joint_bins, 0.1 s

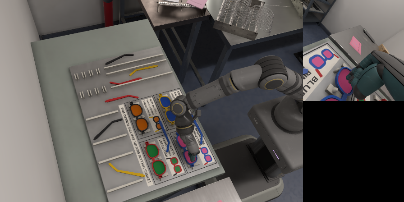R joints 17 49 1 84 47 72 -132, 495 6 34, 0 18 -98, -1 98 18, 0, tips 18 37 67, 15 38 104, 5 37 62. Torso joints 570. Base. Camera 864 303 1088, -25 -46 -85, -93 35 9

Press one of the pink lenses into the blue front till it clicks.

130 124 127 127 126 133 130 0 128 128 128 128 127 127 128 128 128 128 128 128 128
